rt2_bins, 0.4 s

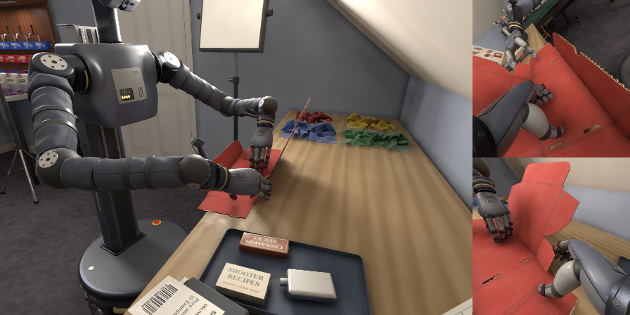R 629 -56 798, -13 53 -84, 75 61 27, 68, tips 15 6 125, 21 89 125, 4 88 125, -12 88 121, -28 91 109. L 541 176 777, 1 0 -100, -23 97 0, 62, tips 15 -8 124, 21 -86 125, 4 -84 125, -12 -86 121, -27 -88 109. Base. Camera 935 -635 1177, -47 79 -39, 86 51 0

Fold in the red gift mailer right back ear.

0 99 160 141 120 121 120 76 128 128 128 128 127 128 128 128 128 128 128 128 128 128 128 128 129 128 128 128 128 86 128 128 128 128 128 128 128 128 128 128 128 128 128 128 128 128 128 128
